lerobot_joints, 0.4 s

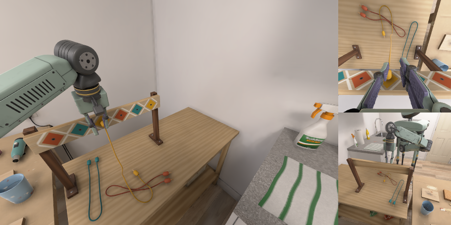R joints -61 111 61 103 73 107 115, 684 44 1078, 19 5 -98, -28 96 0, 28. Torso joints 607. Base. Camera 238 -37 1360, 78 -35 -51, -41 -91 0
{"j1.pos": -60.9, "j2.pos": 110.8, "j3.pos": 60.5, "j4.pos": 102.6, "j5.pos": 72.6, "j6.pos": 107.1, "j7.pos": 114.6, "grip.pos": 23, "t1.pos": 607.3, "forward.pos": 0.0, "left.pos": 0.0, "turn_left.pos": 0.0}

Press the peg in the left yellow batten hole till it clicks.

{"j1.pos": -58.8, "j2.pos": 110.2, "j3.pos": 63.2, "j4.pos": 98.2, "j5.pos": 75.1, "j6.pos": 106.5, "j7.pos": 118.1, "grip.pos": 23, "t1.pos": 607.2, "forward.pos": -0.5, "left.pos": -0.2, "turn_left.pos": 0.0}
